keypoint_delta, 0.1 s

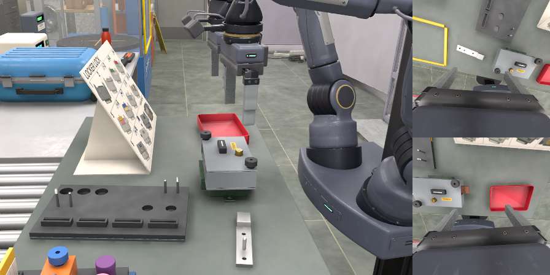R 41 281 1084, 0 100 0, -22 0 98, 110. L 63 248 739, 0 100 0, -22 0 98, 110. Base. Camera 505, 1 39 92, 100 -2 0

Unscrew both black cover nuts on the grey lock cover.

R499500499 L499501499 B531534470
